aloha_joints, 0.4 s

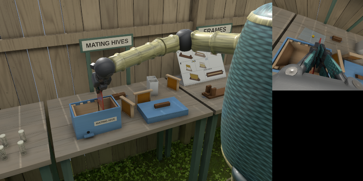R joints 84 8 85 96 41 98 105, 796 164 1077, 67 -23 -71, -31 -95 1, 2. Torso joints 791. Base. Camera -78 685 1553, 67 -60 -44, -67 -74 -2
[1.474, 0.145, 1.490, 1.668, 0.715, 1.709, 1.826, 0.02, 0.791, 0.000, 0.000, 0.000]

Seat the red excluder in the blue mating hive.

[1.441, 0.141, 1.458, 1.651, 0.682, 1.680, 1.846, 0.00, 0.791, 0.000, 0.000, 0.000]
